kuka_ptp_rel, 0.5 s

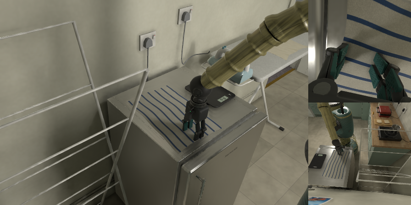R joints 165 6 -21 129 0 -35 -62, 519 -400 867, 0 0 -100, 65 -76 0, 59. Torso joints 430. Camera 642 449 1672, 5 -79 -62, -100 -9 3

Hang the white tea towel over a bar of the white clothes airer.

PTP_REL {A1 0.05, A2 -0.59, A3 -0.09, A4 0.00, A5 0.33, A6 -0.16, A7 0.70}
GRIP(31.2)
